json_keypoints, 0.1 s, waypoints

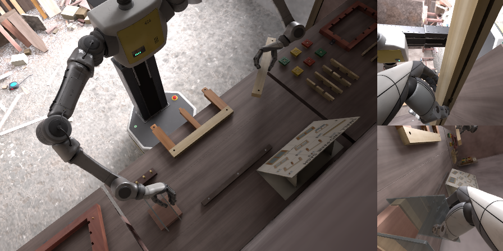R 724 -366 127, 62 0 -79, 1 100 1, 11, tips 16 37 134, 25 64 135, 6 64 136, -11 66 131. L 498 460 152, 41 -65 -64, 84 54 0, 41, tips 14 -22 134, 26 -79 135, 7 -80 135, -11 -73 131. Base. Camera 1054 -383 1388, -40 23 -89, 63 77 -8
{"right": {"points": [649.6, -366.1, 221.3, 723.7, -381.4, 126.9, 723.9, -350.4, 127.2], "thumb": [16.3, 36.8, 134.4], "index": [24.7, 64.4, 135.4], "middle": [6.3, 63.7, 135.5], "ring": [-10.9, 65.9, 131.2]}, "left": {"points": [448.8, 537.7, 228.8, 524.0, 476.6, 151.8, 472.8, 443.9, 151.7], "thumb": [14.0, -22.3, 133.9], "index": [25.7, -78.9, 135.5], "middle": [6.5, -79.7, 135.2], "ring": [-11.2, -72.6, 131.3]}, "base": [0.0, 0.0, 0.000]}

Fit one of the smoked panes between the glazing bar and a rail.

{"right": {"points": [649.4, -367.3, 222.5, 723.3, -377.2, 127.8, 723.3, -354.4, 128.2], "thumb": [17.2, 41.7, 134.4], "index": [24.7, 59.3, 135.4], "middle": [6.3, 58.7, 135.5], "ring": [-10.9, 60.9, 131.2]}, "left": {"points": [449.8, 539.1, 229.0, 518.0, 473.3, 151.8, 478.9, 449.0, 151.9], "thumb": [17.5, -55.5, 123.9], "index": [22.7, -59.3, 130.6], "middle": [5.9, -65.8, 131.2]}, "base": [0.3, 0.1, 0.000]}
